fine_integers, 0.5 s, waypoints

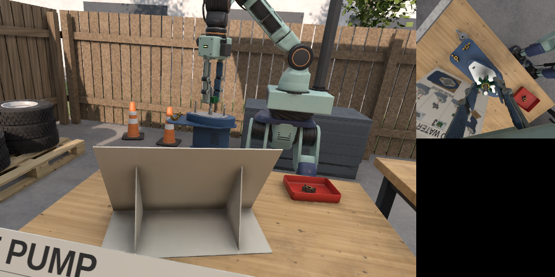R 418 -306 327, 0 0 -100, -88 47 0, 44. Base. Camera 1276 -177 479, -93 -14 -33, -17 98 7
41814,-30632,32689,16094,-26960,-45,4375,0,0,0

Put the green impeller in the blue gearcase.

41814,-30632,29089,16097,-26992,-25,3867,16,-8,-1
